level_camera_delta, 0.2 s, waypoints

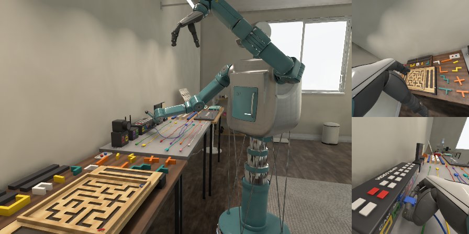R -214 402 1746, -58 78 21, 27 -6 96, 6, tips 17 32 107, 18 61 108, 6 45 62. L 45 -138 1046, 0 100 0, 90 0 43, 96, tips 15 12 123, 21 -106 124, 4 -106 125. Base. Camera 436, 0 18 98, 100 0 0

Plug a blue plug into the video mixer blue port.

R492498502500501500494t504527481i506475481m500500500 L499500500 B500500500
